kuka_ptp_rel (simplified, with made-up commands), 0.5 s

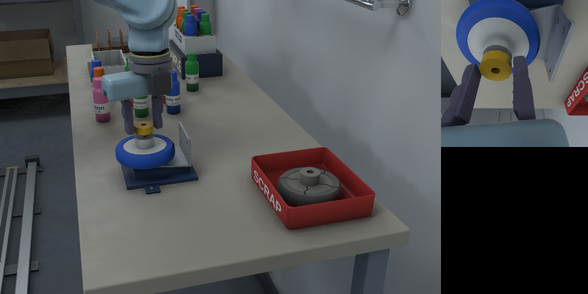R joints 3 14 1 104 -20 73 55, 498 -13 97, 0 0 -100, 97 24 0, 38. Torso joints 373. Camera 387 -813 435, 24 87 -43, 96 -27 0

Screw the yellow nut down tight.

PTP_REL {A1 5.23, A2 -1.62, A3 8.10, A4 2.58, A5 -1.59, A6 -1.25, A7 -52.37}
